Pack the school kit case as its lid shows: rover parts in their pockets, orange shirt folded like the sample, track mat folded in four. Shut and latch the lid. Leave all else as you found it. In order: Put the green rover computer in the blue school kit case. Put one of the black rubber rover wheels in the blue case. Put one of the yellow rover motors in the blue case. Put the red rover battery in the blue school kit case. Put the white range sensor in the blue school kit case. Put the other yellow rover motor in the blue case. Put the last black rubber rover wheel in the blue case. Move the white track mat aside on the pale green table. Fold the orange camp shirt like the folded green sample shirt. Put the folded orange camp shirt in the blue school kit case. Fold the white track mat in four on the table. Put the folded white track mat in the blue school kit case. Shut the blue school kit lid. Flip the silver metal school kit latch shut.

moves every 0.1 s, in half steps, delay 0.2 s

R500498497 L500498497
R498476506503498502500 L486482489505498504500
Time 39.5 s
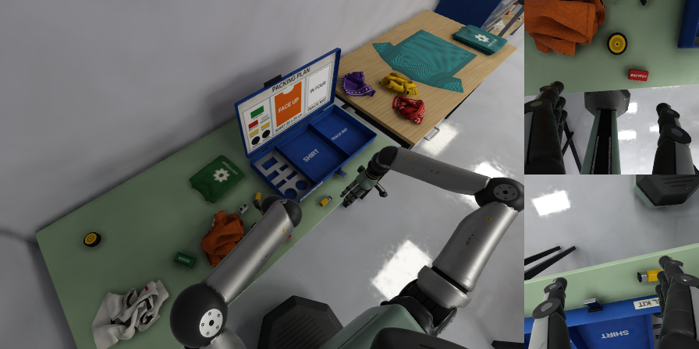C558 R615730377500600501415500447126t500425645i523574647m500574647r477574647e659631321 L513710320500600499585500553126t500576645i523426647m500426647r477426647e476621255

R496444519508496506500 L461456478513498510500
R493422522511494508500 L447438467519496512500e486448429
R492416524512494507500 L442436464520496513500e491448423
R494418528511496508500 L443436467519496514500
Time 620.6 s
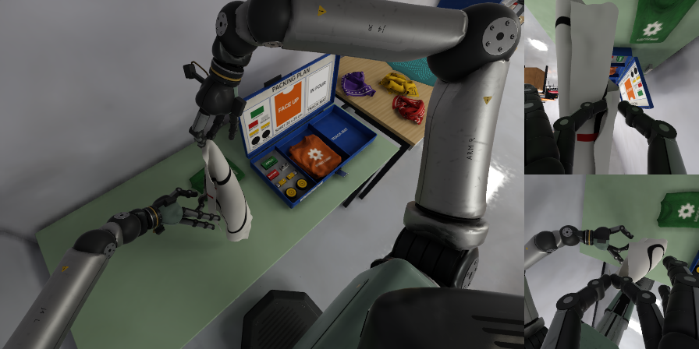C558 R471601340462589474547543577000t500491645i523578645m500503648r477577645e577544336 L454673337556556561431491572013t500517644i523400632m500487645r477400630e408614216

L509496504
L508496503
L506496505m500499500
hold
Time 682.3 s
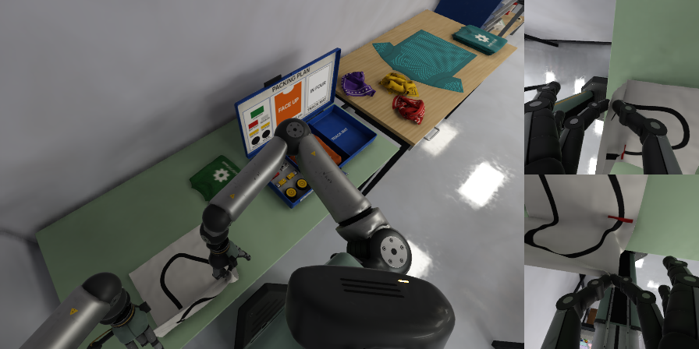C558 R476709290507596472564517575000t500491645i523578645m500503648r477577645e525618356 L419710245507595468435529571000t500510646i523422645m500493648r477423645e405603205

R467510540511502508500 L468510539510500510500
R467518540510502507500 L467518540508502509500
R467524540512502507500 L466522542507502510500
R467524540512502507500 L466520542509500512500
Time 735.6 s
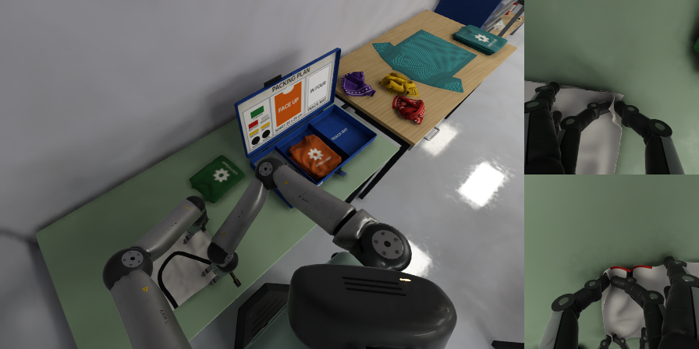C558 R467757302484598512425495434000t500488643i523578645m500506643r477583643e512651348 L436758342482598513575505566000t500512643i523422645m500495643r477420644e429643276

hold
R501502498
Rr500499500
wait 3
R500496497 L498496496
R498490496 L498490493
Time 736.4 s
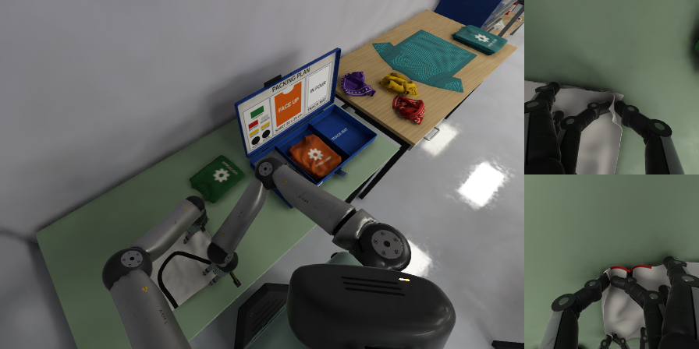C558 R467757302483598512425495434000t500488643i523578645m500506643r477577645e512651348 L436758342482598512575505566000t500512644i523422645m500495643r477422645e429643276

R498486496 L496484495t500486494i500501501m500516492r500501501
R500482497t500510496i500499500m500488495 L498482496t500491497i500502501m500508497
R500482497t500505498i500498501m500495499r500499501 L500482497t500493498m500506498
R500484497t500506498i500499500 L501484496i500501500
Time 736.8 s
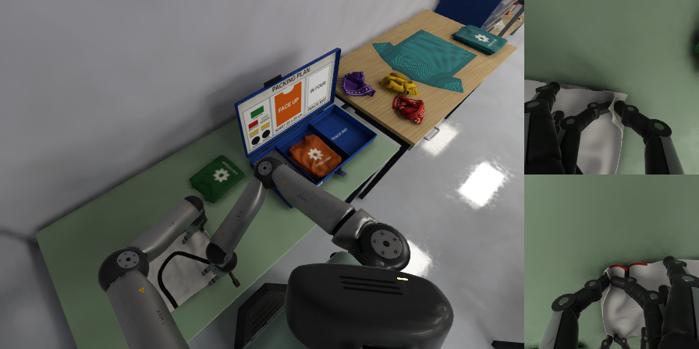C558 R466755301484598511425495434000t500488643i523578645m500506643r477577645e512650348 L435756341482598512575506566000t500512644i523422645m500495643r477422645e428641275

R500490497m500494498 L500490497
Rr500501500 Li500499500m500507497
Ri500501500 Lt500492497
hold
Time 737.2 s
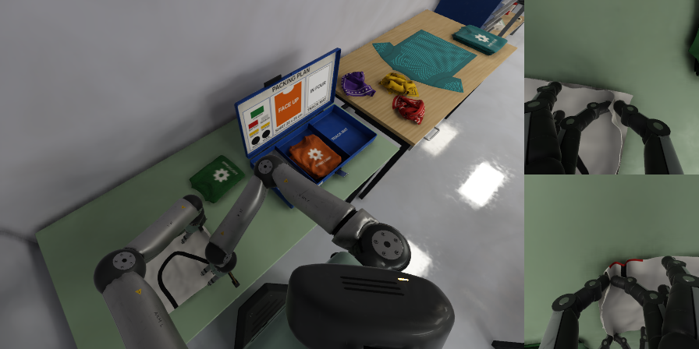C558 R466752301484598511425495434000t500488644i523577645m500506644r477578646e511648348 L435754341482598512575506566000t500512644i523423645m500494644r477423646e427639275

Lm500508497
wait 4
L504502498
L504506498
L504508498
L506508499
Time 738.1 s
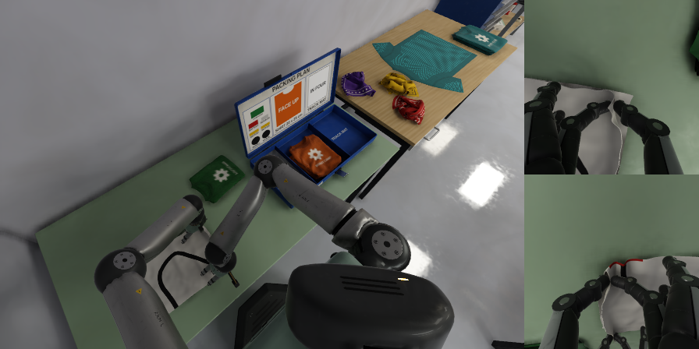C558 R466752301484598511425495434000t500488644i523578645m500506644r477578645e511648348 L435754341482598512575506566000t500511645i523422645m500494644r477423646e428640275

L506508499
L504508498r500499499
L502504497t500495498i500493497m500505499r500493496
L501500496t500499499i500486492m500498501r500484491
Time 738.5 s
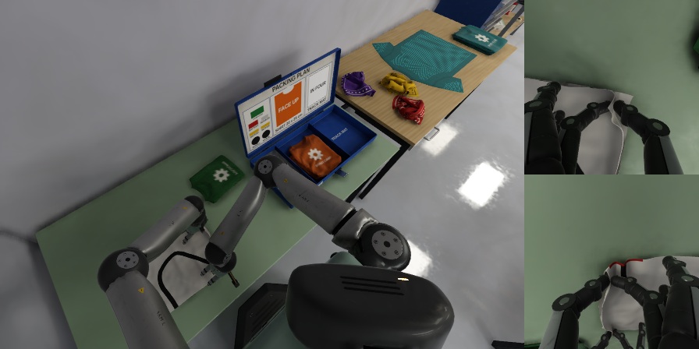C558 R466752301484598511425495434000t500488644i523578645m500506644r477578645e511648348 L436757341482598512575506566000t500511645i523422645m500494644r477423645e428641275

L498498496t500505500i500477485m500492502r500483490
L496498495t500503501i500483488m500494502r500487491
Lt500506501i500489491m500492501r500489492
L498498496t500502500m500497500r500492494
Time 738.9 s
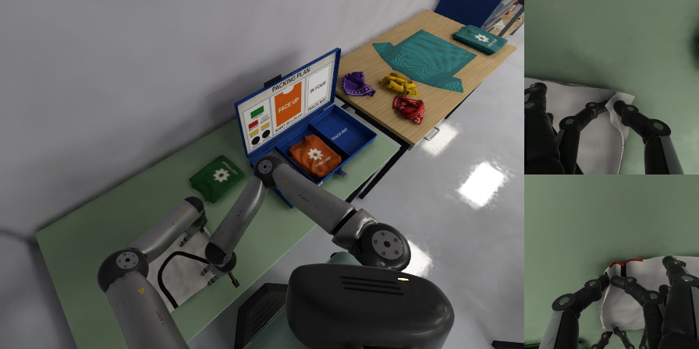C558 R466752301484598511425495434000t500488644i523578645m500506644r477578645e511648348 L435757340482598512575506566007t500514645i523402633m500489646r477406636e428641275

L498498496t500505500m500495500r500495496
L498498496t500502500m500499500
L498498496t500504500m500496500
L498498496t500505500m500495500
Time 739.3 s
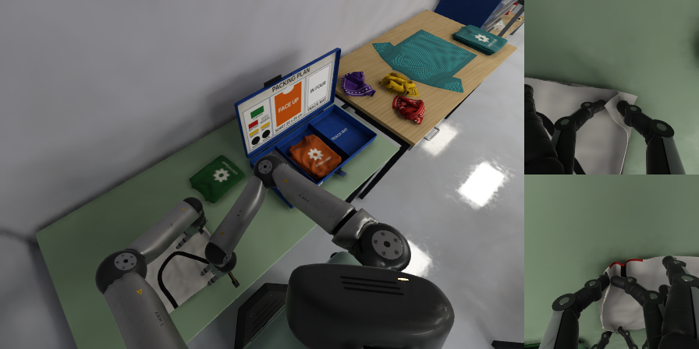C558 R466752301484598511425495434000t500488644i523578645m500506644r477578645e511648348 L434757340482598512575506566016t500518645i523398629m500484646r477398630e427641274

L498498496
hold
hold
Lm500499500
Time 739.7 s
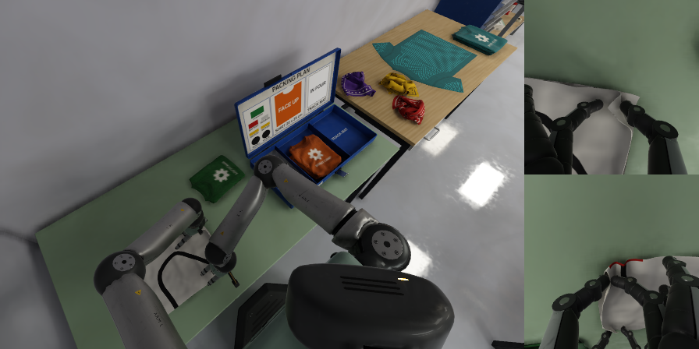C558 R466752301484598511425495434000t500488644i523578645m500506644r477578645e511648348 L434757339482598512575506566025t500522645i523398629m500479646r477398629e426641274

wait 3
L501502498
L500504500
L500504500
L501504498
L501504498t500501500
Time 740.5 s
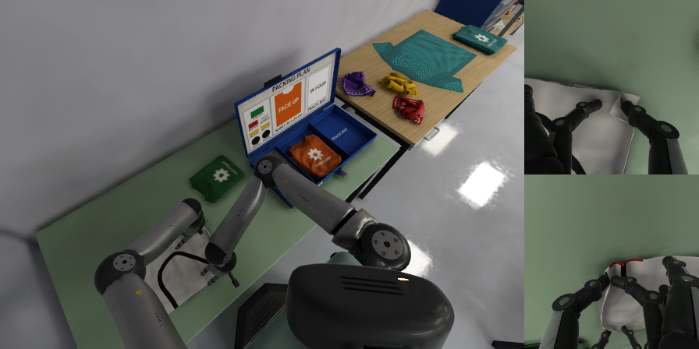C558 R466752301484598511425495434000t500488644i523578645m500506644r477578645e511648348 L434757340482598512575506566026t500522645i523398629m500479646r477398629e427642274

hold
L500504497
Lt500502501
L500504497
Lt500500501m500503499
Lt500494499i500503503m500511497r500503503
L498504496t500489496i500505504m500519493r500506505
